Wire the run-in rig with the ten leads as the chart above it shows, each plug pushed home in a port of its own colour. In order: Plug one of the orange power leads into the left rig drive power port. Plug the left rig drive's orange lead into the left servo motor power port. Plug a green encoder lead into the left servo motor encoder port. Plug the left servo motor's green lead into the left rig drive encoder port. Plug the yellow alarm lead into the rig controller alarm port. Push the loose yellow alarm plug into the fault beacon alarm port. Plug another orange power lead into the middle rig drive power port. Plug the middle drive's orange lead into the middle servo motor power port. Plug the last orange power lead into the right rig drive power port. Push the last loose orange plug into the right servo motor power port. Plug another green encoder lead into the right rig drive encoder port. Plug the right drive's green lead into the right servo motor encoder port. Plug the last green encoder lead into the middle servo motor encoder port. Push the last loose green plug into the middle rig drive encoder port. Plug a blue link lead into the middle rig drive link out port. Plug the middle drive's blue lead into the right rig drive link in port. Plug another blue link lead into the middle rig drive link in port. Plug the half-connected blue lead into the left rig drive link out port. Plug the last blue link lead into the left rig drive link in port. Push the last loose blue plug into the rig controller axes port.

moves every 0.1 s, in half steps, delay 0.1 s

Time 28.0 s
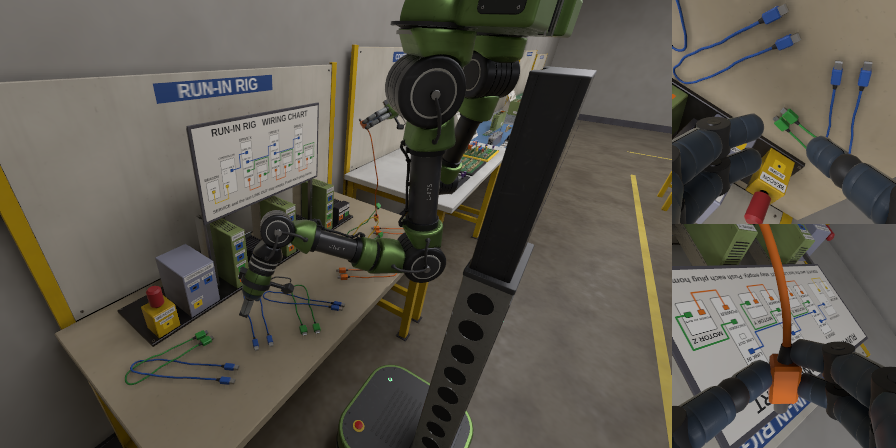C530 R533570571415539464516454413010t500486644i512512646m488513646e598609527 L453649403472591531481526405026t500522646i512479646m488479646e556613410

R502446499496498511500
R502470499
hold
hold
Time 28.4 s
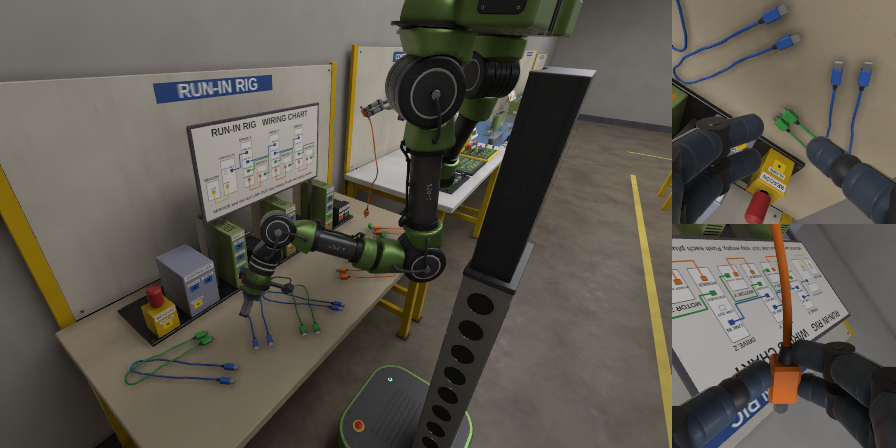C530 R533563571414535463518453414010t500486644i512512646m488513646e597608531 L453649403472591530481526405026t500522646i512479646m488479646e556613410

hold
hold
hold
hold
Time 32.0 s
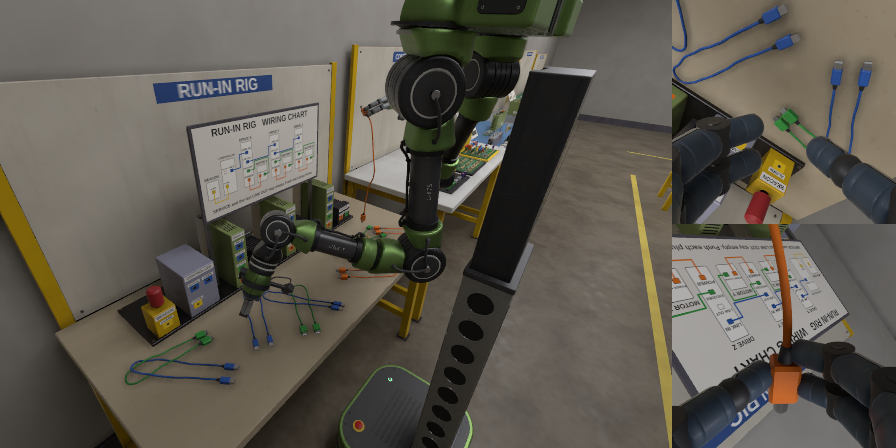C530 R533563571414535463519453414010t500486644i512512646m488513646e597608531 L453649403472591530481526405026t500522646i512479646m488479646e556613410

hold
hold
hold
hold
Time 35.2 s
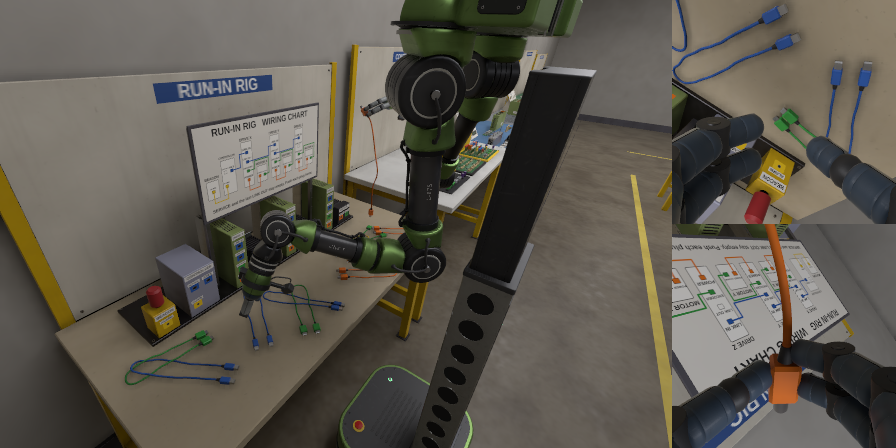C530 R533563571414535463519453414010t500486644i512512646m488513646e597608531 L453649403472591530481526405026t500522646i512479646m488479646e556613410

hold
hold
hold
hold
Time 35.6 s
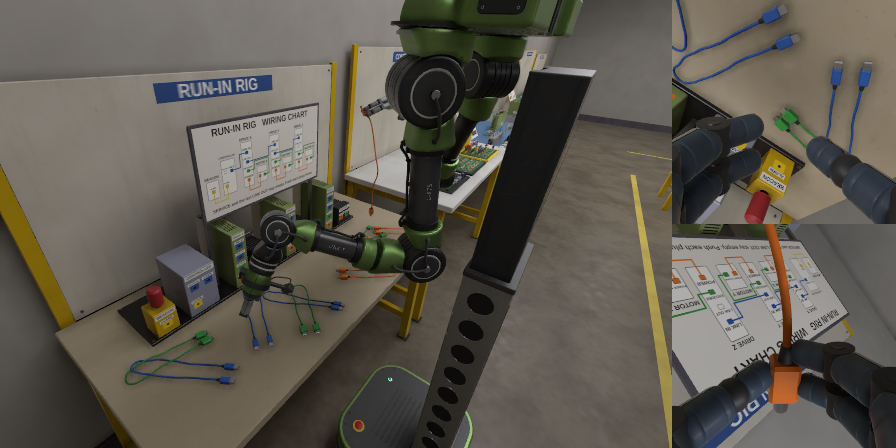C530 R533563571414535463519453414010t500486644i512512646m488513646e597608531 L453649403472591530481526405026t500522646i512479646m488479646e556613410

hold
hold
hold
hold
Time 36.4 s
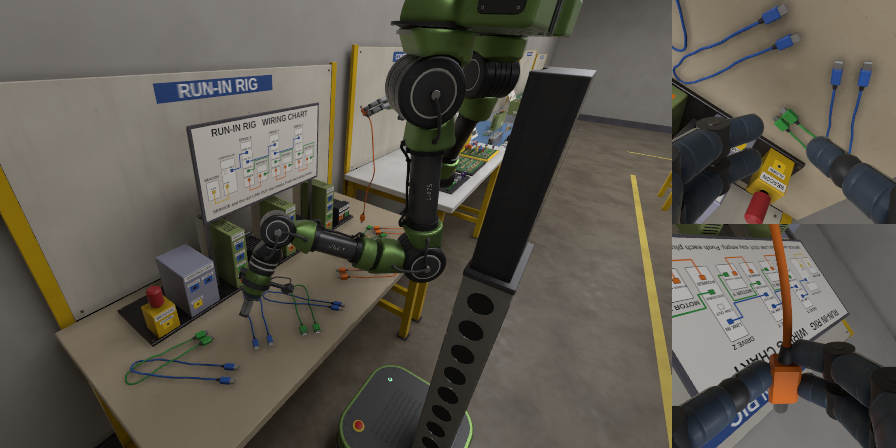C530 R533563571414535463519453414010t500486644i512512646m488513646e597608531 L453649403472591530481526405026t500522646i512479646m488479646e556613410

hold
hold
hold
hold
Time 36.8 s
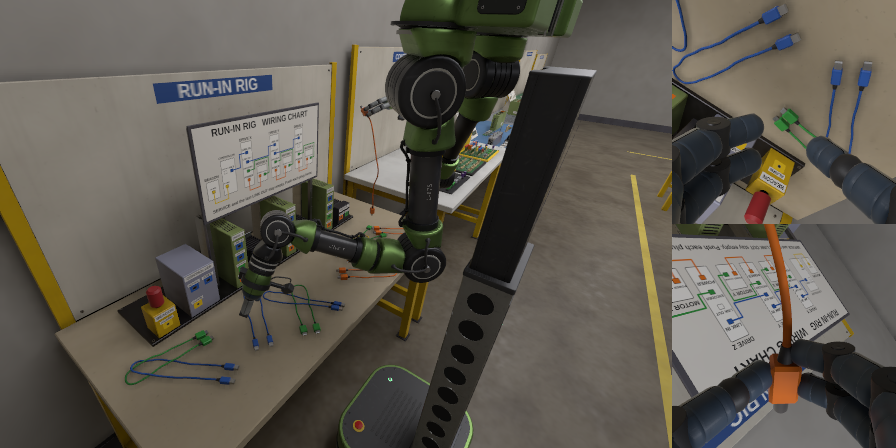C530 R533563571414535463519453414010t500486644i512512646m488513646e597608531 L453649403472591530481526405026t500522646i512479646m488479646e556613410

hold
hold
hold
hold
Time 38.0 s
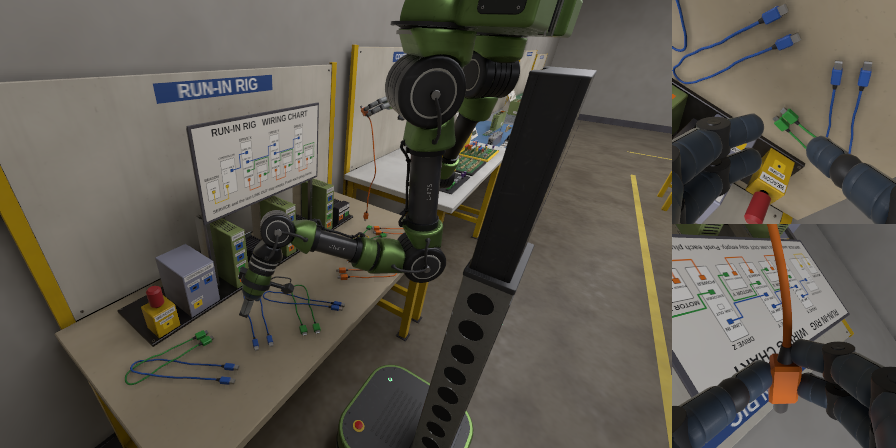C530 R533563571414535463519453414010t500486644i512512646m488513646e597608531 L453649403472591530481526405026t500522646i512479646m488479646e556613410

hold
hold
hold
hold
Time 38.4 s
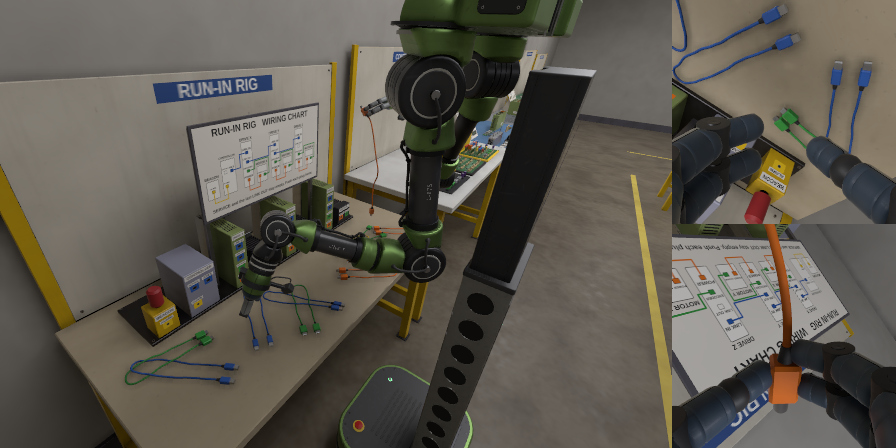C530 R533563571414535463519453414010t500486644i512512646m488513646e597608531 L453649403472591530481526405026t500522646i512479646m488479646e556613410

hold
hold
hold
hold
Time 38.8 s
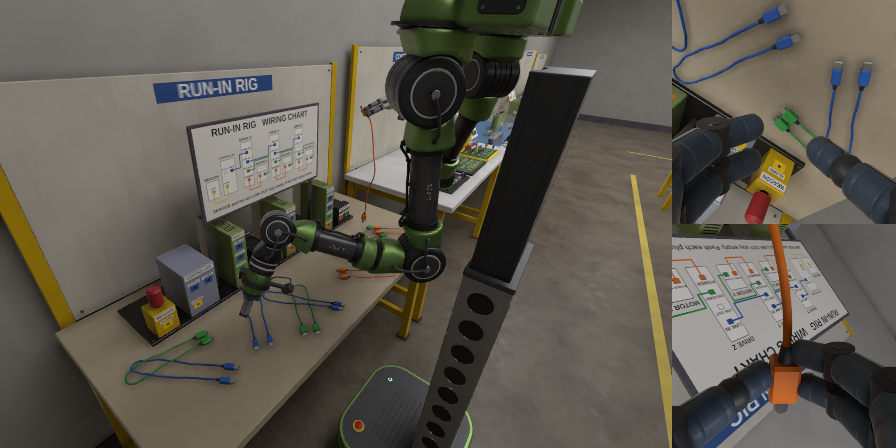C530 R533563571414535463519453414010t500486644i512512646m488513646e597608531 L453649403472591530481526405026t500522646i512479646m488479646e556613410

hold
hold
hold
hold
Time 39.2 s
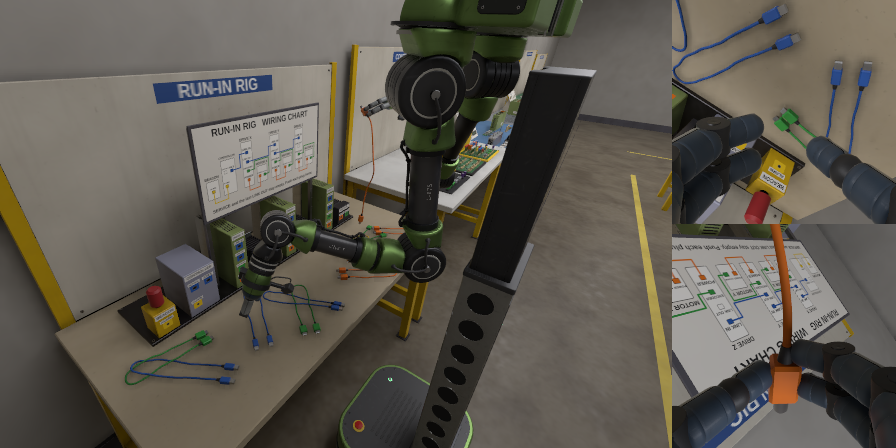C530 R533563571414535463519453414010t500486644i512512646m488513646e597608531 L453649403472591530481526405026t500522646i512479646m488479646e556613410

hold
hold
hold
hold
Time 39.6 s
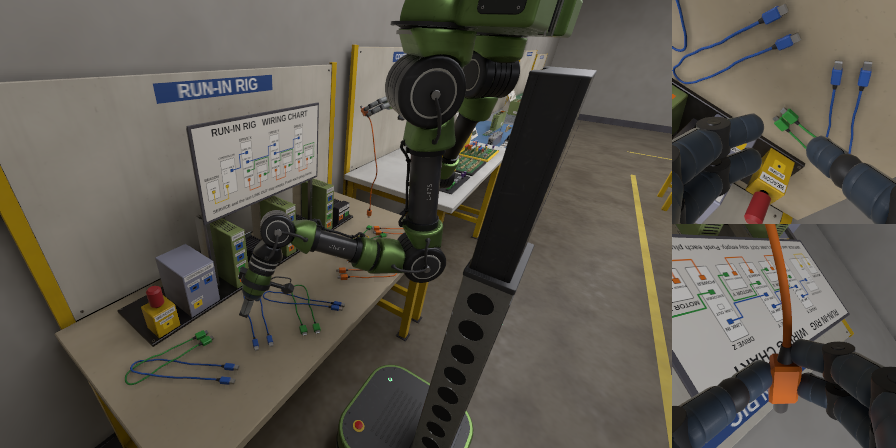C530 R533563571414535463519453414010t500486644i512512646m488513646e597608531 L453649403472591530481526405026t500522646i512479646m488479646e556613410

hold
hold
hold
R490502480502498499500
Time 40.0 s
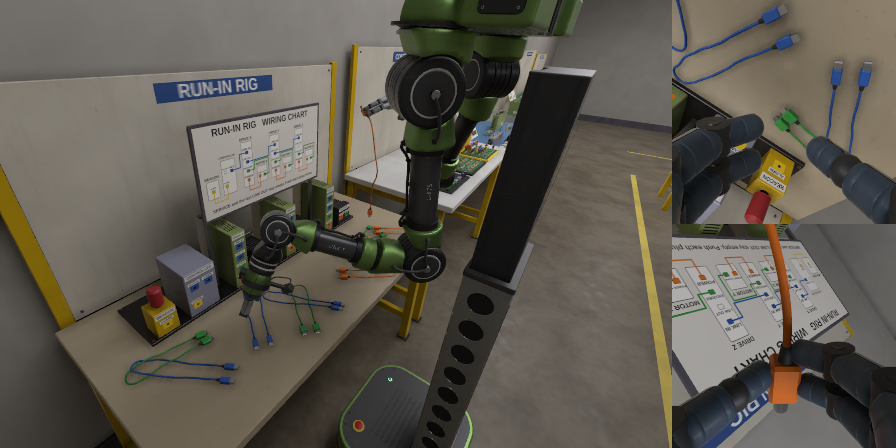C530 R533563571414535463519453414010t500486644i512512646m488513646e597608531 L453649403472591530481526405026t500522646i512479646m488479646e556613410

R475504459503494498500
R452508431505490494500
R434510407508486491500
R417512388510482490500
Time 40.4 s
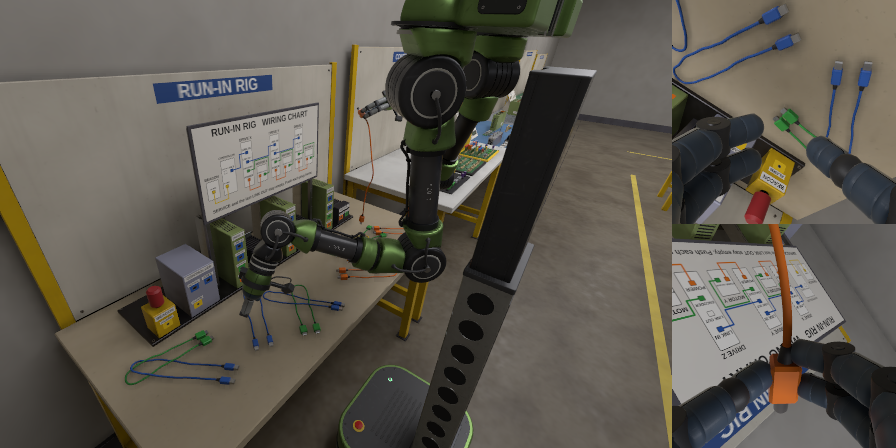C530 R527564563416538460521454413010t500486644i512512646m488513646e594609528 L453649403472591530481526405026t500522646i512479646m488479646e556613410

R409514374509480488500
R404514367509478488500
R403514365509478488500
R403514365510478490500
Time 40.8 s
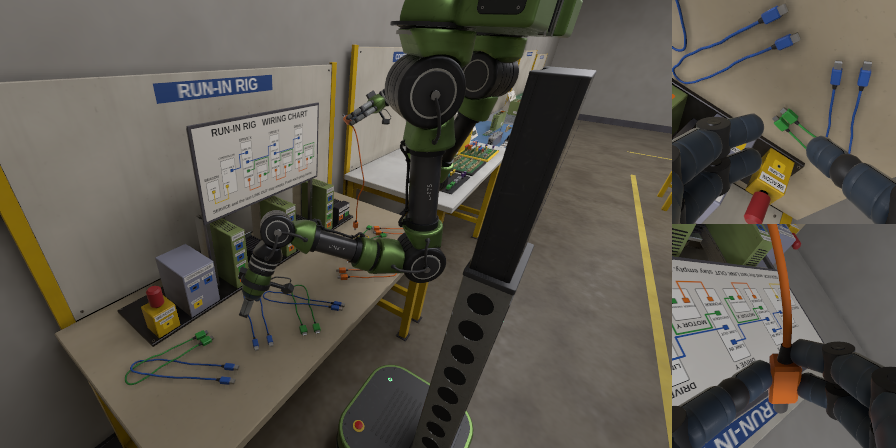C530 R512567543424545453528457414010t500486644i512512646m488513646e587609521 L453649403472591530481526405026t500522646i512479646m488479646e556613410

R404514367508476491500
R404516367508476491500
R404516367506476491500
R403516365506476491500
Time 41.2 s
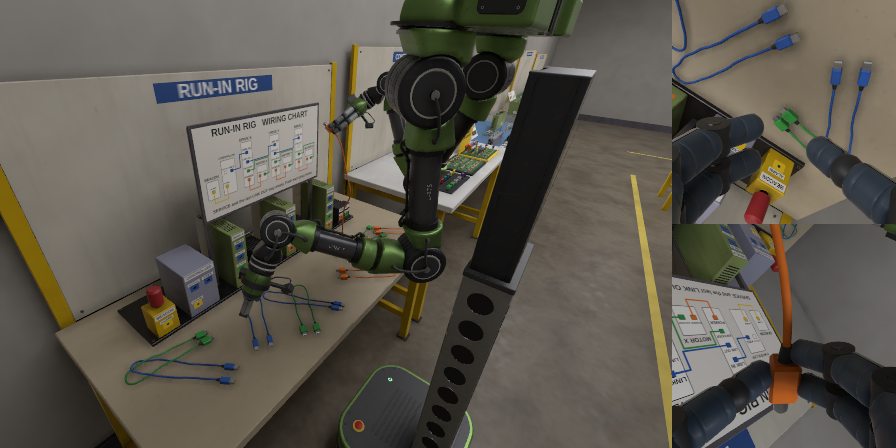C530 R497570523433551446536459416010t500486644i512512646m488513646e578608515 L453649403472591530481526405026t500522646i512479646m488479646e556613410

R403516365504476492500
R403516365504474492500
R404518367504474492500
R405522369505476494500
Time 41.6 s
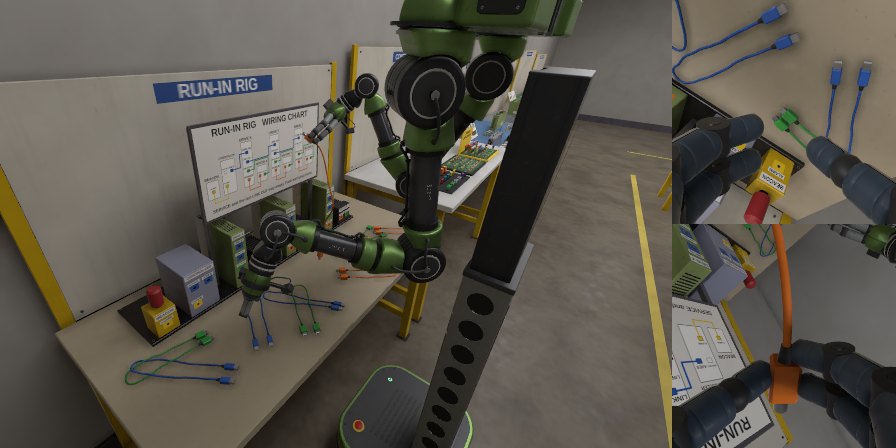C530 R481573502444556439546459421010t500486644i512512646m488513646e568605508 L453649403472591530481526405026t500522646i512479646m488479646e556613410

R409534374507480492500
R425568396512486489500
R446604423518492484500
R472634459524498482500
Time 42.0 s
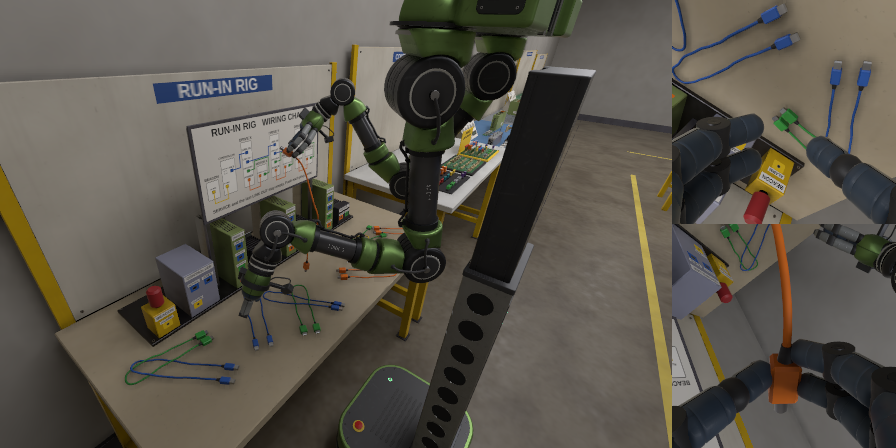C530 R468582484453562437551461423010t500486644i512512646m488513646e562603501 L453650403472591531481526405026t500522646i512479646m488479646e556613410

R490652483528500481500
R504660499531502482500
R510662507537504483500
R514662509544506482500
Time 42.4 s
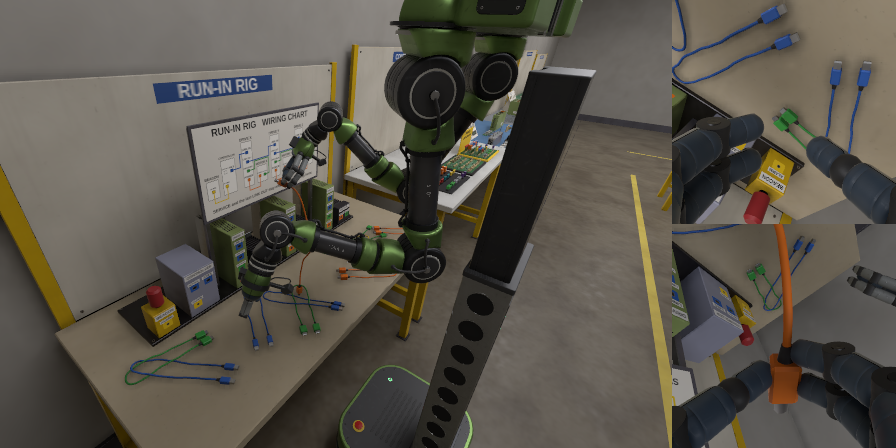C530 R467606482460576448547469417010t500486644i512512646m488513646e569607497 L453649403472591531481526405026t500522646i512479646m488479646e556613410

R517662510552508483500
R520662510558508484500
R522662509558510484500
R523662508544524482500
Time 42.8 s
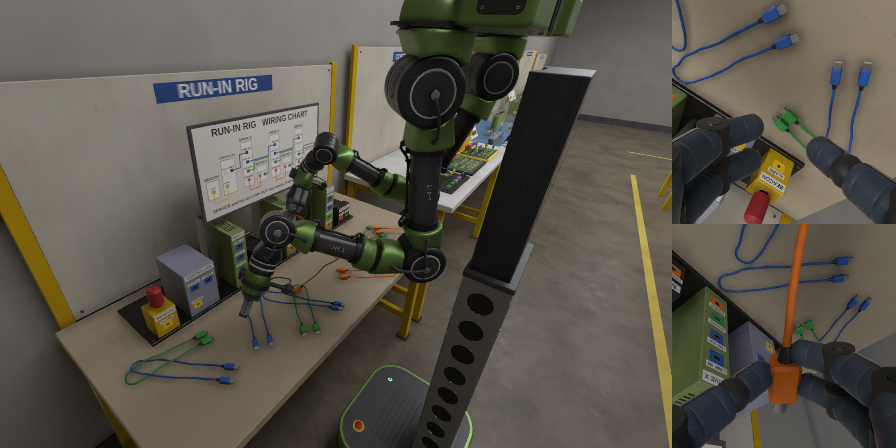C530 R469632484466590474541489409010t500486644i512512646m488513646e576609493 L453649403472591531481526405026t500522646i512479646m488479646e556613410

R525662504529542479500
R526662501516558478500
R530658500509568478500
R548648514505570484500
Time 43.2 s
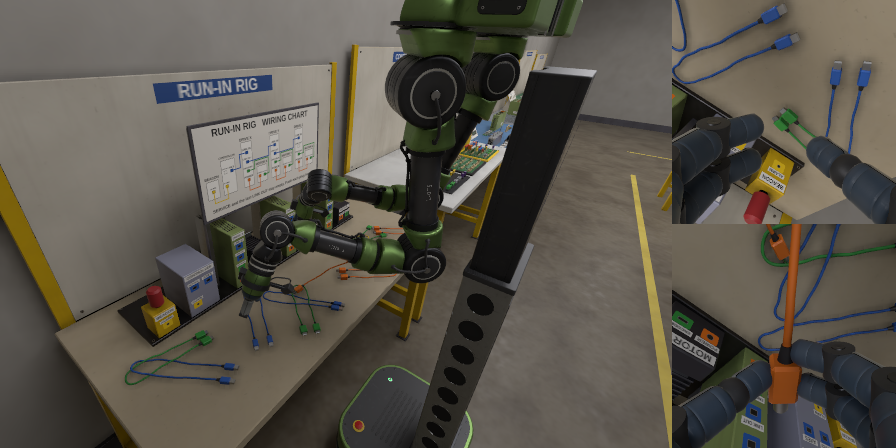C530 R472658485473596494516498401010t500486644i512512646m488513646e574609490 L453649403472591531481526405026t500522646i512479646m488479646e556613410

R571630532504566485500
R597596557500558490500
R619562576494550492500
R631536589491544494500
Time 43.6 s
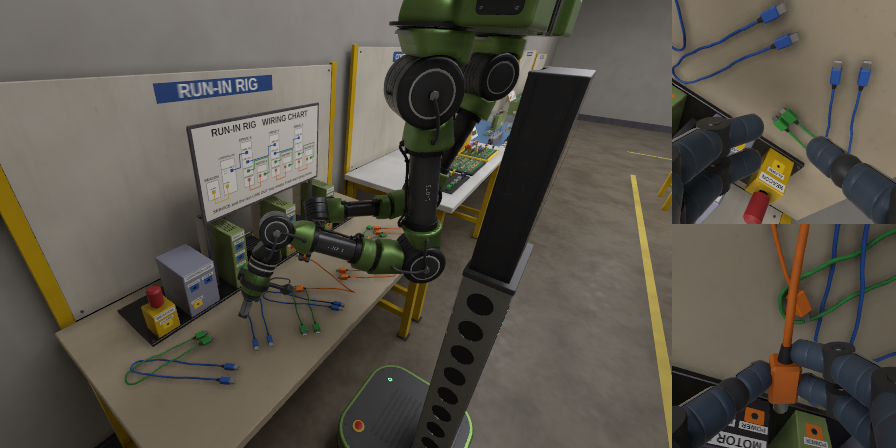C530 R485676492479598502483498402010t500486644i512512646m488513646e578610491 L452650403472591531481526405026t500522646i512479646m488479646e556613410

R635522594489540496500
R631516589492536496500
R622514584492534496500
R600512568495528496500
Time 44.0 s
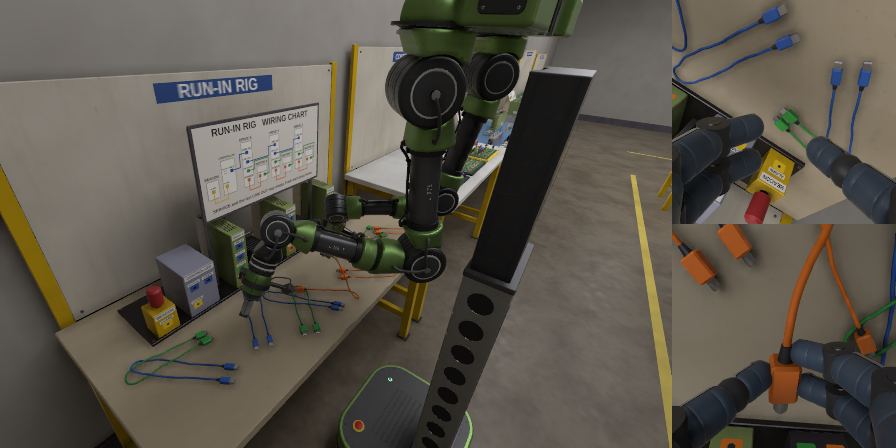C530 R505679506481598501463494407010t500486644i512512646m488513646e595614496 L453649403472591531481526405026t500522646i512479646m488479646e556613410

R577508553496522498500
R548504531
hold
hold
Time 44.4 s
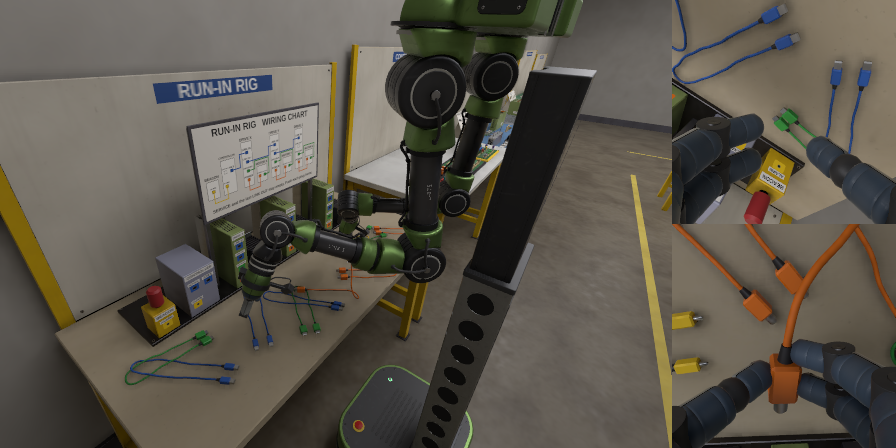C530 R515680513482598500454492411010t500486644i512512646m488513646e602614497 L453649403472591531481526405026t500522646i512479646m488479646e556613410

hold
hold
hold
hold
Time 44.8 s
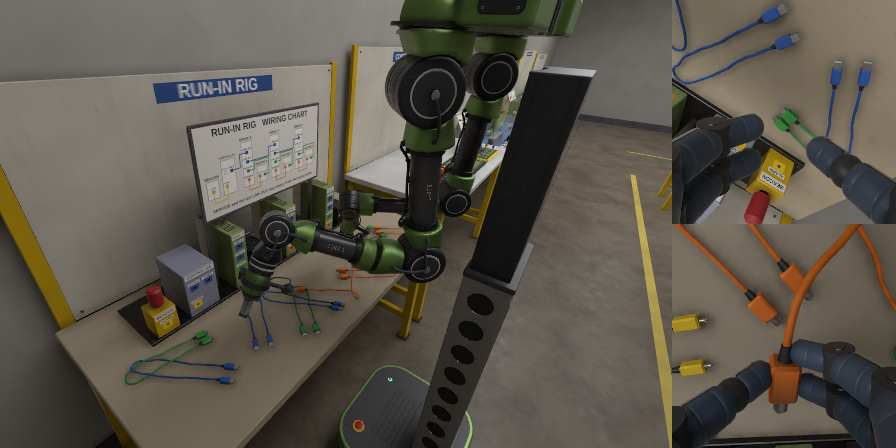C530 R515680513482598501454492412010t500486644i512512646m488513646e603614497 L453649403472591531481526405026t500522646i512479646m488479646e556613410

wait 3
B500501500
B502506500
B505516500
B508527500
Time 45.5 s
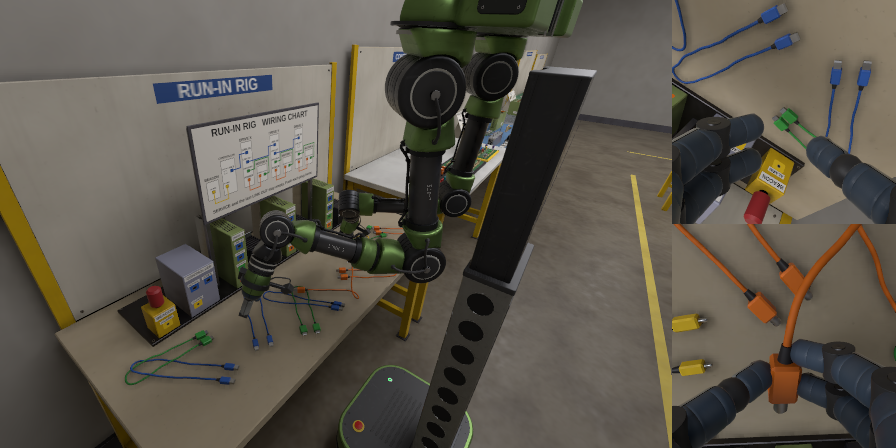C530 R514680513482598501454492412010t500486644i512512646m488513646e600614496 L452649402472591530481526405026t500522646i512479646m488479646e553613409

B510537500
B512546500
B514553500
B516558500
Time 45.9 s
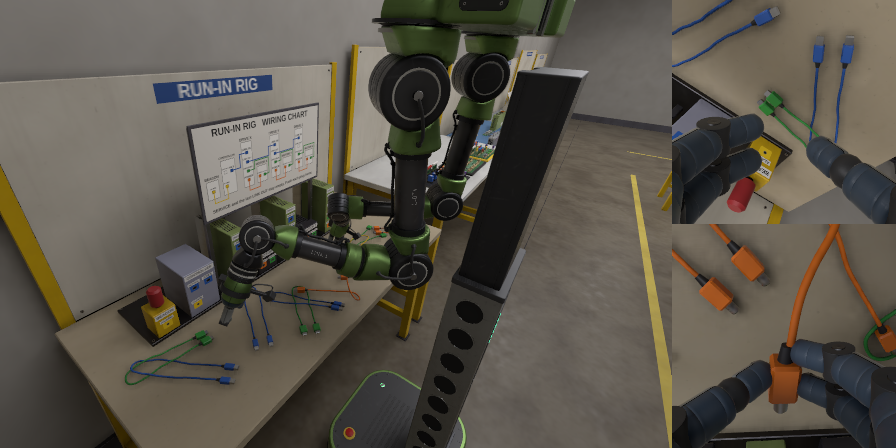C530 R501680502482598501454492412010t500486644i512512646m488513646e586614484 L439649392472591530481526405026t500522646i512479646m488479646e539613397

B517562500
B517564499
R503500500 B517564499
B517562500
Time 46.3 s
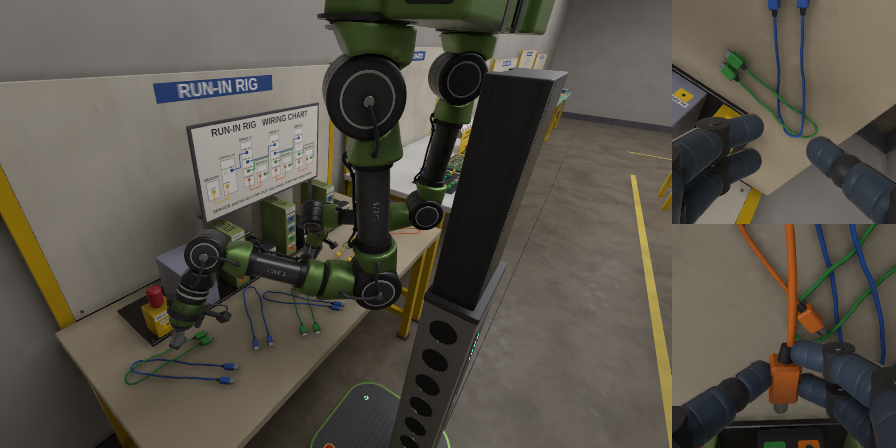C530 R480680486482598501454492412010t500486644i512512646m488513646e565614468 L418649376472591531481526405026t500522646i512479646m488479646e518613381

B516559500
B515553500
B513546500
B510538500
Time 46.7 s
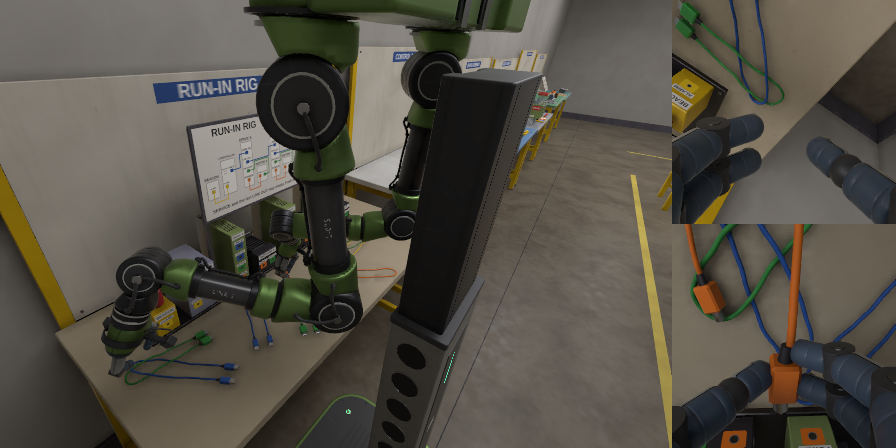C530 R460680470483598501454493412010t500486644i512512646m488513646e547614454 L398650360472591531481526405026t500522646i512479646m488479646e500613366

B507529500
B505518500
B502508500
hold
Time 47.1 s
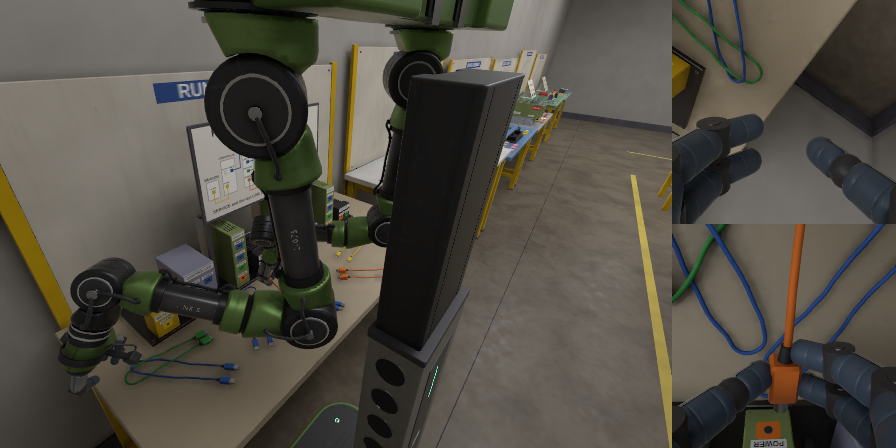C530 R452680464483598501454493412010t500486644i512512646m488513646e540614448 L389650353472591531481526405026t500522646i512479646m488479646e493613361

hold
hold
hold
hold
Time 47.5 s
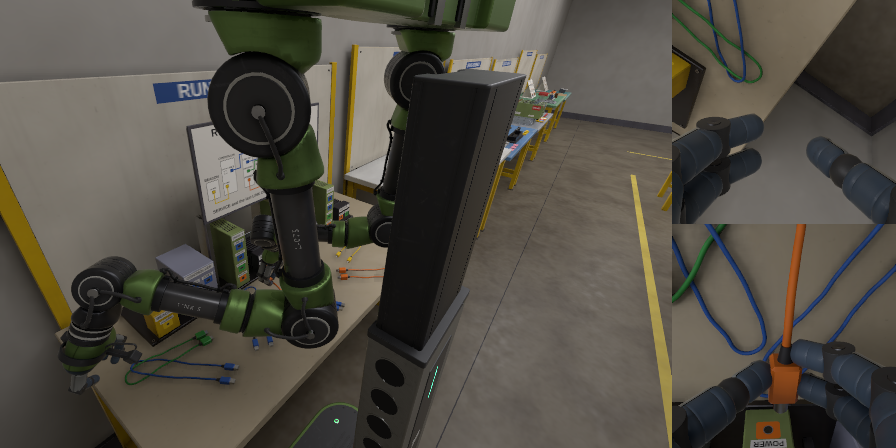C530 R453680464482598501454492412010t500486644i512512646m488513646e540614448 L390649354472591530481526405026t500522646i512479646m488479646e493613361

hold
hold
hold
hold
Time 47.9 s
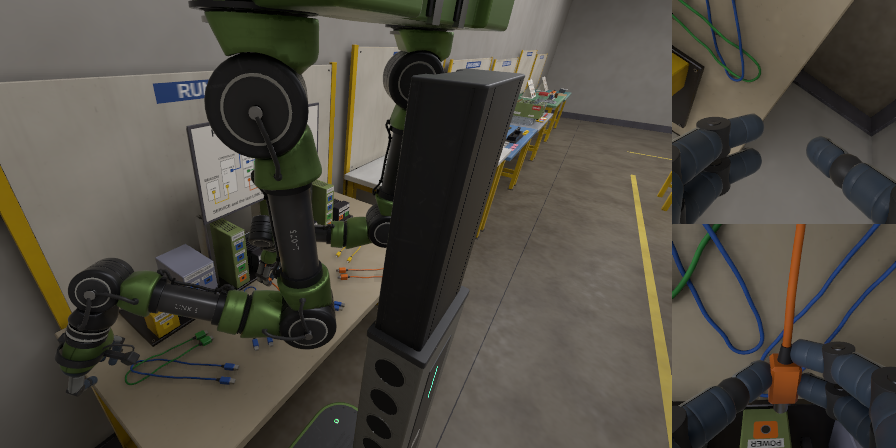C530 R452680464483598501454493412010t500486644i512512646m488513646e540614448 L389650354472591531481526405026t500522646i512479646m488479646e493613361

hold
hold
hold
R490504513
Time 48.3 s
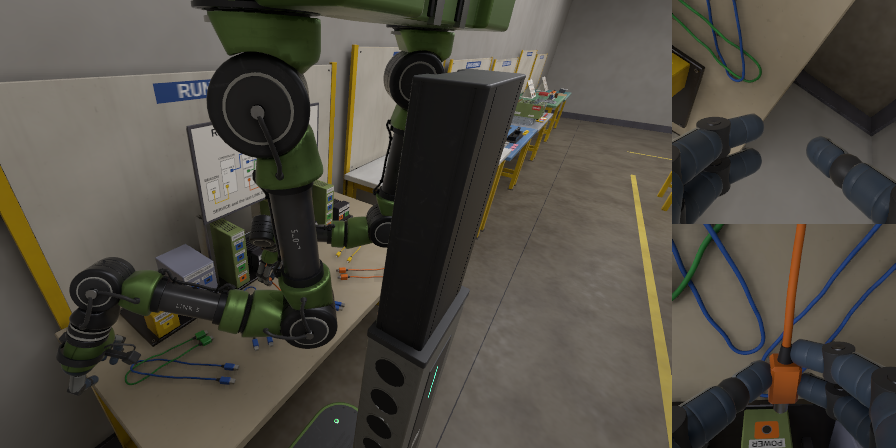C530 R452680464482598501454492412010t500486644i512512646m488513646e540614448 L390649354472591531481526405026t500522646i512479646m488479646e493613361

R480516527
R471544539
R468572544
R459586548499500498500
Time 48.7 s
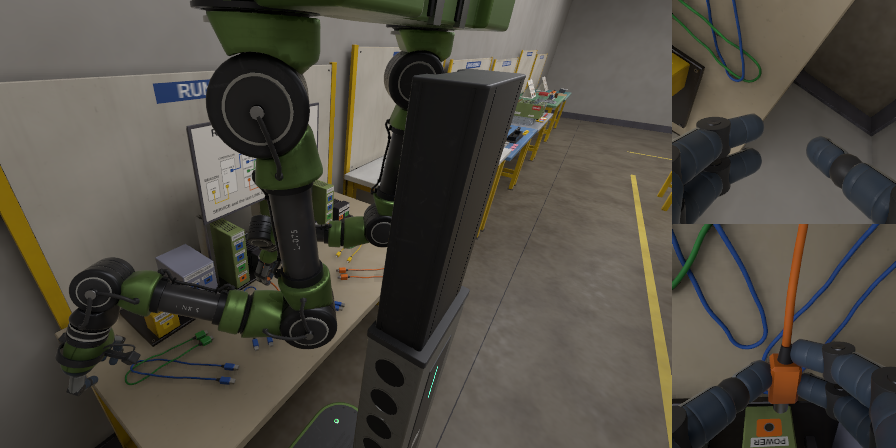C530 R449684468483598501454492412010t500486644i512512646m488513646e535614448 L390649354472591531481526405026t500522646i512479646m488479646e493613361

R448582551
R446558548
R453532540
R468512527
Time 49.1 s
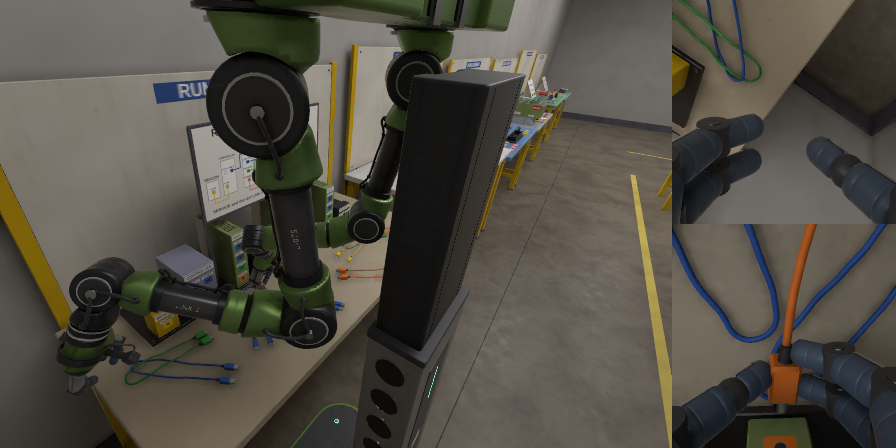C530 R441696476484599500454492412010t500486644i512512646m488513646e523612451 L390649354472591531481526405026t500522646i512479646m488479646e493613361

hold
hold
hold
hold
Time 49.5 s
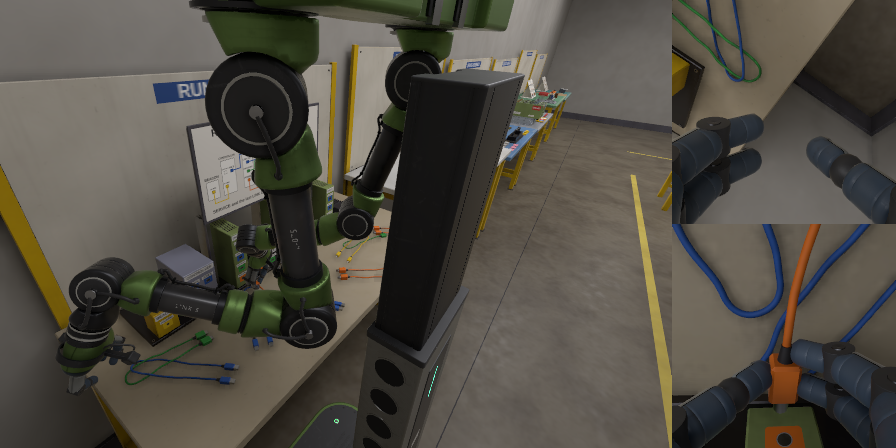C530 R438697478483599500454492412010t500486644i512512646m488513646e520611451 L390649354472591531481526405026t500522646i512479646m488479646e493613361

hold
R489500506497498502500
R477500512494496502500
R466500518494496502500
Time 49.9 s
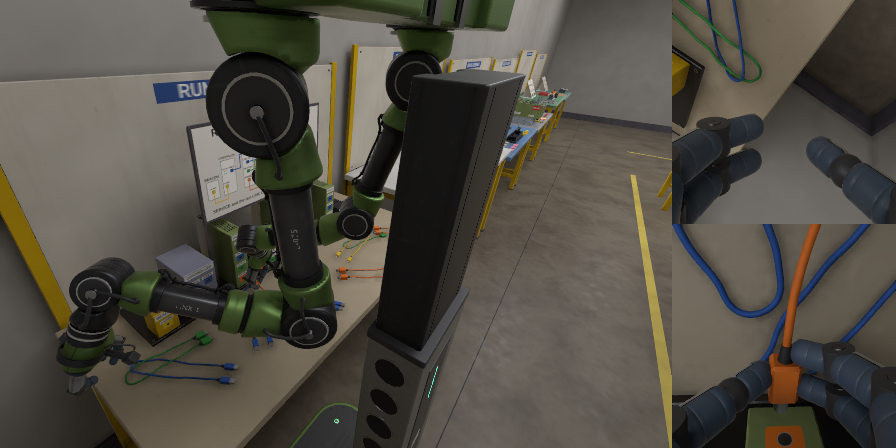C530 R437697478483599499454492412010t500486644i512512646m488513646e519611452 L390649354472591531481526405026t500522646i512479646m488479646e493613361

R461498521494496502500
R470500520
R478498517
R486498511
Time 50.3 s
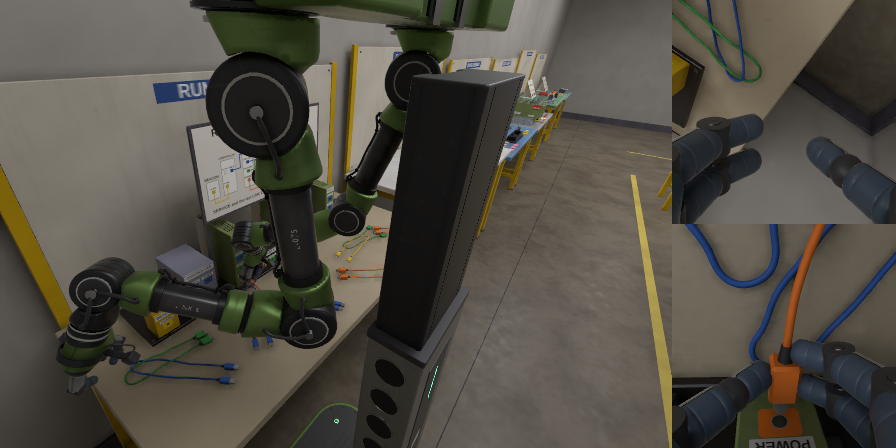C530 R432698481482598496456488411010t500486644i512512646m488513646e513609454 L390649354472591531481526405026t500522646i512479646m488479646e493613361

R487496510
R490498510
R490500510
R492498509
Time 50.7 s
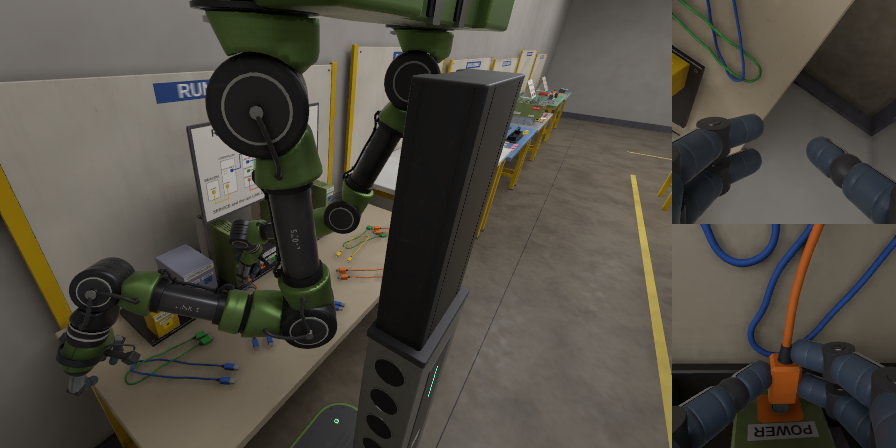C530 R430698483482598496456488411010t500486644i512512646m488514646e510608454 L390649354472591531481526405026t500522646i512479646m488479646e493613361

R492498506
hold
hold
hold
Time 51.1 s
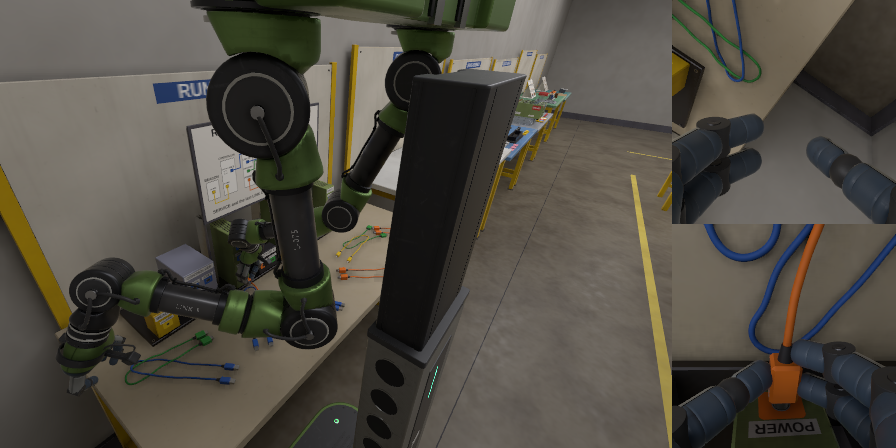C530 R429698483482598496456488411011t500486644i512512646m488514646e509608455 L390649354472591531481526405026t500522646i512479646m488479646e493613361

hold
hold
hold
hold
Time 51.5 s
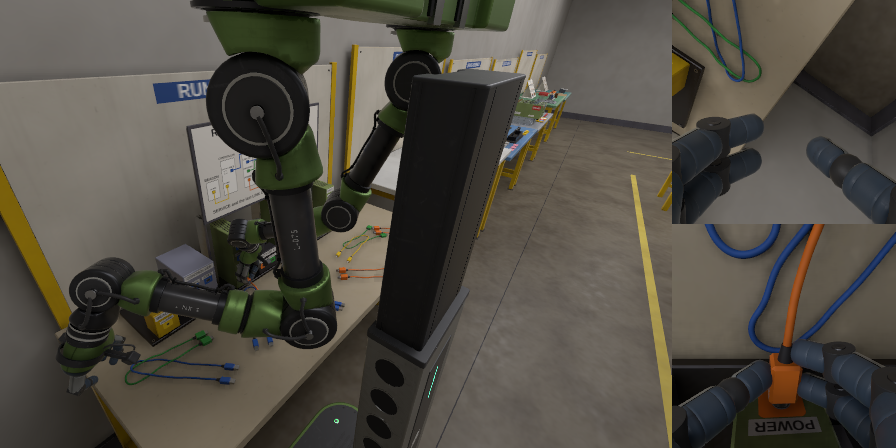C530 R429698483482598496456488411010t500486644i512512646m488514646e509608455 L390649354472591531481526405026t500522646i512479646m488479646e493613361

hold
hold
hold
hold
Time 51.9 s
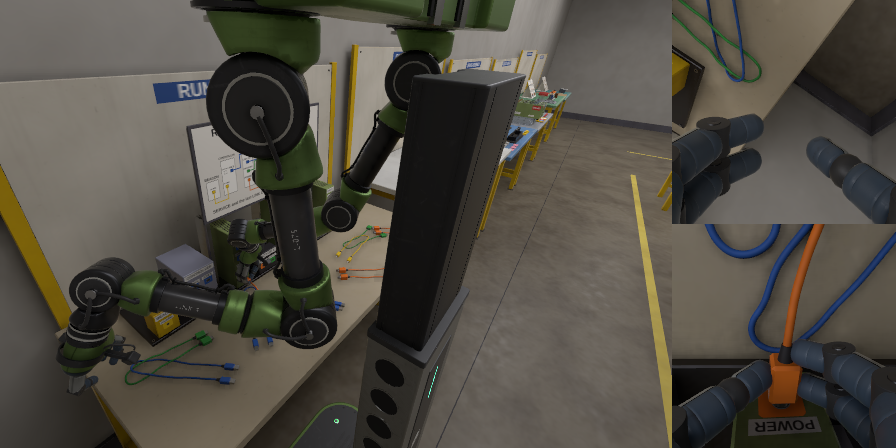C530 R429698483483598496456488411010t500486644i512512646m488514646e509608455 L390649354472591531481526405026t500522646i512479646m488479646e493613361

hold
hold
hold
R493498508
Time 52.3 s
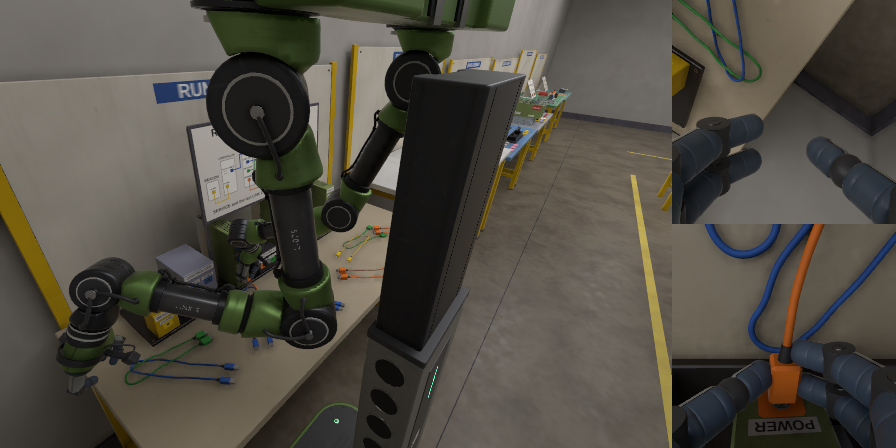C530 R429698483483598496456488411010t500486644i512512646m488514646e509608455 L390649354472591531481526405026t500522646i512479646m488479646e493613361

R487496512
R482496516
R479496516
R479496516
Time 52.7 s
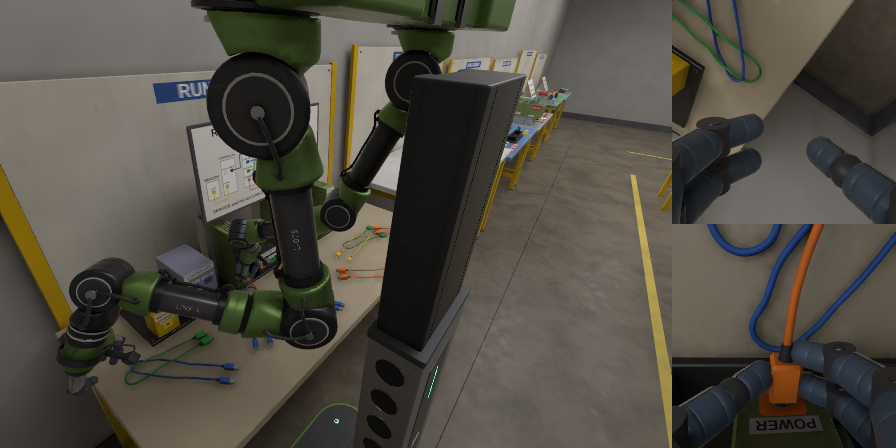C530 R429698484483598495456488411010t500486644i512513646m488514647e508607455 L390649353472591531481526405026t500522646i512479646m488479646e493613361

hold
R494498505
R500498500
R505498496
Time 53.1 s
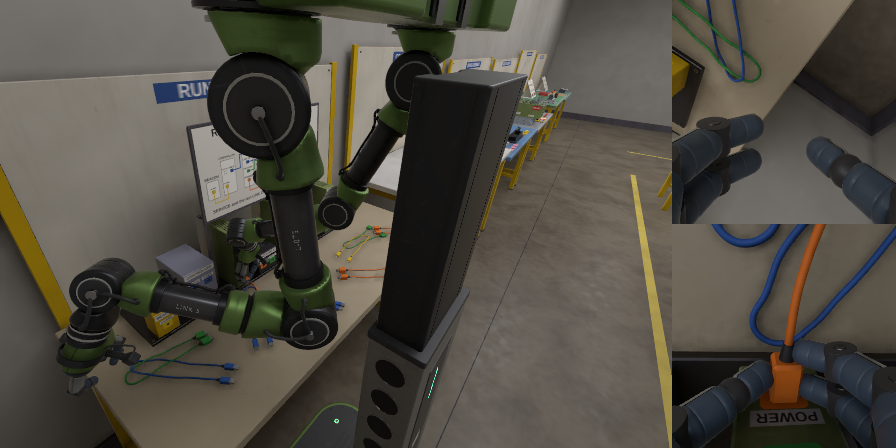C530 R428698485483598495456488411011t500486644i512513646m488514647e507607455 L390649353472591531481526405026t500522646i512479646m488479646e493613361

R508498494
hold
hold
hold
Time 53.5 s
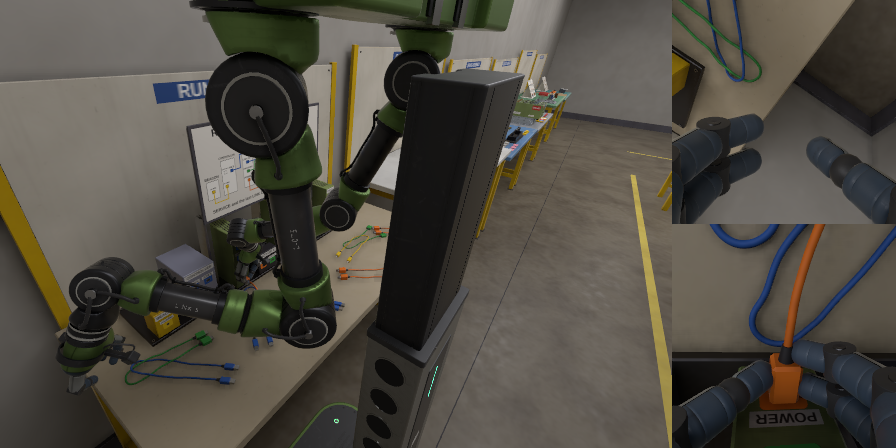C530 R428698484482598496456488411011t500486644i512513646m488514647e509607455 L389650354472591531481526405026t500522646i512479646m488479646e493613361

hold
R503498498t500512495i500490495m500488495
R502498499t500504499i500497498m500496498
Rt500495501i500506500m500505500
Rt500492502i500509501m500508500
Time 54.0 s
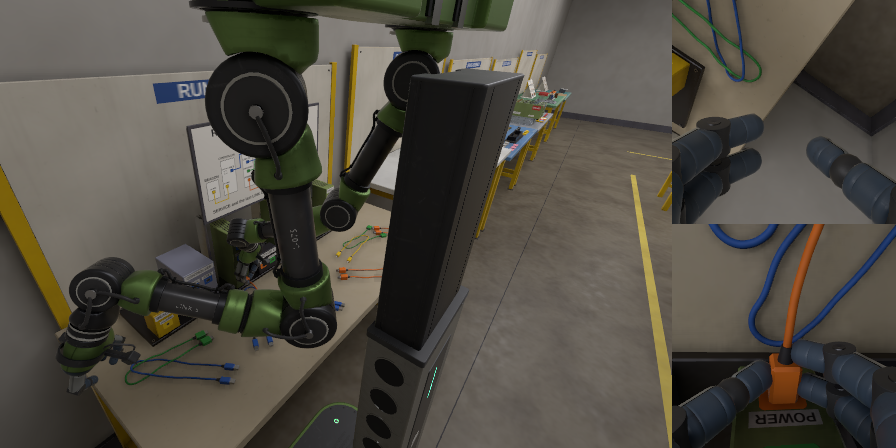C530 R428697484482598496456488411012t500485644i512513646m488514647e509607455 L390649354472591531481526405026t500522646i512479646m488479646e493613361

R503498500t500492502i500510501m500508500
Rt500494501i500506500m500505500
Rt500498500i500502500m500502500
hold
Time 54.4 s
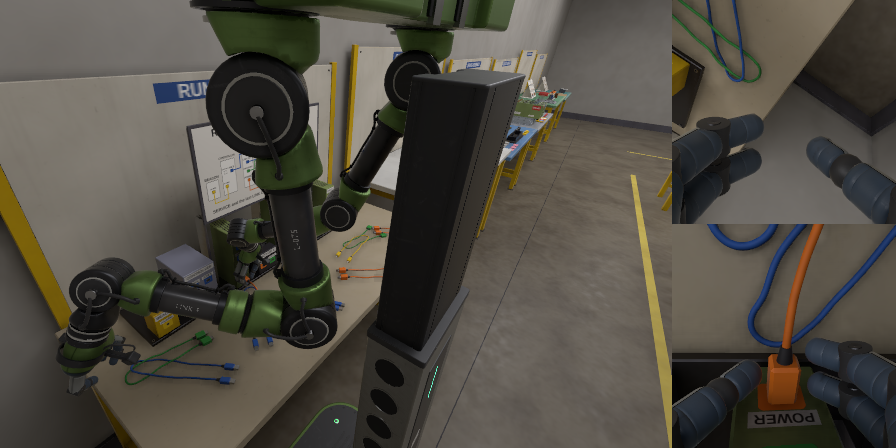C530 R428697484482598496456488411029t500477646i512522647m488522647e509607455 L390649354472591531481526405026t500522646i512479646m488479646e493613361

hold
hold
R508484494
R518470487
R532454476
